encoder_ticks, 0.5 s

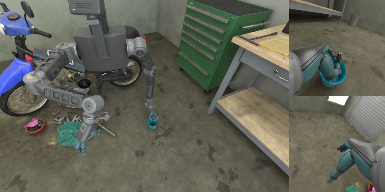R joints 91 18 -91 80 -121 97 -71, 633 -69 683, 0 10 -100, 67 -74 -7, 96, tips 15 -12 123, 21 106 124, 4 106 125, -13 107 122. L joints -24 23 -36 46 69 46 48, 172 353 112, 63 -36 -69, -47 -88 4, 0, tips 19 -35 106, 19 -55 107, 7 -45 63, -10 -43 56. Torso joints 5. Base. Camera 1007 140 1370, -69 10 -72, 15 99 0
3085,2248,1016,2953,669,3155,1239,96,15,-12,123,21,106,124,4,106,125,-13,107,122,1780,2308,1637,2571,2828,2574,2589,0,19,-35,106,19,-55,107,7,-45,63,-10,-43,56,5,0,0,2048

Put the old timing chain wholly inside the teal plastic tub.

3084,2248,1016,2953,669,3155,1240,96,15,-12,123,21,106,124,4,106,125,-13,107,122,1818,2273,1641,2496,2832,2553,2572,0,20,-40,104,20,-50,104,7,-45,63,-10,-42,56,5,0,0,2048
